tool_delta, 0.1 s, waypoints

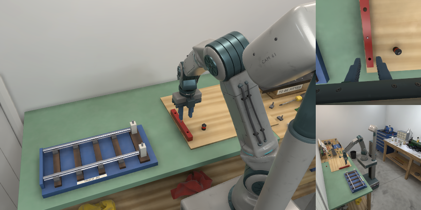R 109 736 836, 0 100 0, 94 0 34, 33. Camera 846, -1 63 78, 100 1 0

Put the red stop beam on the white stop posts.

R501502537500499500500
